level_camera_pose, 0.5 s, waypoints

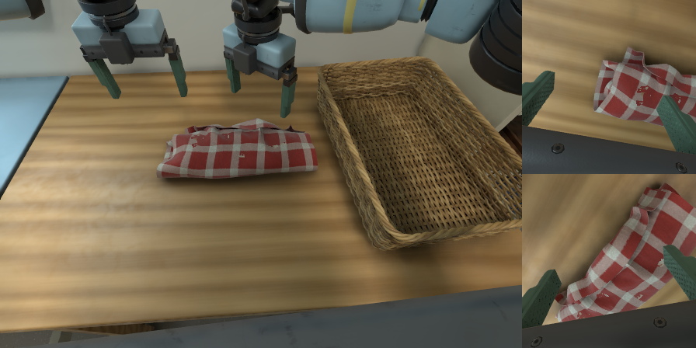R -3 326 399, 1 100 -1, 79 -1 -61, 110. L -199 293 381, 1 100 1, 100 -1 3, 110. Base. Camera 439, 0 83 56, 100 0 0
R499581350501600499579499439110 L450573345501600501600499503110 B500500500

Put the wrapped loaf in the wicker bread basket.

R490584340501600499526499403110 L430566323501600500600499503110
